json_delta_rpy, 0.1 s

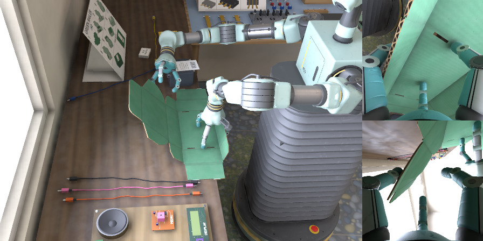R 655 -97 932, 14 93 -34, -74 33 59, 81, tips 0 -50 146, 42 24 146, -41 24 147. L 471 74 815, 4 0 -100, 47 88 2, 117, tips 0 67 146, 53 -31 147, -62 -34 146. Base. Camera 691 1113 1892, -7 -72 -69, -100 7 3

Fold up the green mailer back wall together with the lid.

{"right": {"position": {"x": -15.4, "y": -0.4, "z": 2.5}, "rotation": {"roll": -0.6, "pitch": -3.9, "yaw": 2.6}, "grip": 0.56}, "left": {"grip": 0.69, "thumb": {"thumb_x": 0.0, "thumb_y": 1.1, "thumb_z": 0.0}, "index": {"index_x": 1.5, "index_y": -0.9, "index_z": -0.6}, "middle": {"middle_x": -2.6, "middle_y": -0.7, "middle_z": -0.8}}}
